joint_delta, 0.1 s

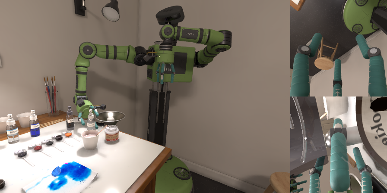R joints 148 81 125 93 73 74 65, 323 -483 55, 91 35 -24, -2 -54 -84, 69. L joints 107 -9 -84 91 106 -94 -141, 320 -139 253, 1 2 -100, -90 -44 -2, 70. Torso joints 670. Camera 1050 -419 353, -94 24 -23, 24 97 5

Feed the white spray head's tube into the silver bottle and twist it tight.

R488426430545534586493502 L500501500501500500500500
